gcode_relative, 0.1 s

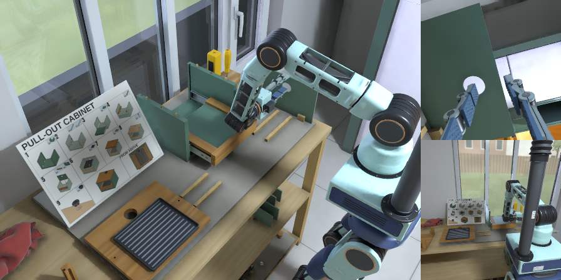R 499 -237 165, -1 -100 -1, 0 -1 100, 49. Base. Camera -153 956 1119, 47 -56 -68, -76 -64 0

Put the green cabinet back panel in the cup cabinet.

G91 G1 X1.4 Y-8.5 Z0.8
